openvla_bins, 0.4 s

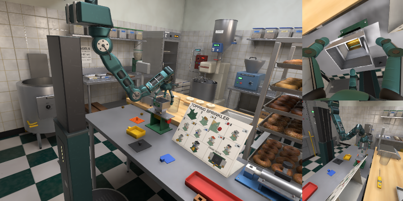R 95 -7 1269, -14 90 42, -19 39 -90, 130, tips 0 -74 153, 63 36 153, -63 37 153. Base. Camera 634, 6 -95 -32

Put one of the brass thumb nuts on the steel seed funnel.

120 72 160 145 129 87 179 128 138 128 118 122 128 138 122 128 128 128 128
